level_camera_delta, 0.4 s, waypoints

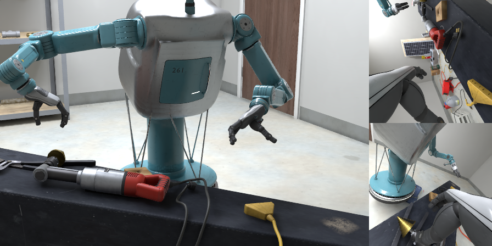R -453 472 1702, -4 97 26, 100 3 4, 66, tips 15 6 125, 21 87 125, 4 88 125. L 228 516 1608, 25 60 -76, 92 9 38, 96, tips 16 29 113, 21 -124 113, 4 -124 113. Camera 1101, 0 27 96, 100 0 0

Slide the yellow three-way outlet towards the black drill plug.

R500500500500500500499t499500499i500500500m500500499 L505613464506505504500t500497502i500505503m500505503
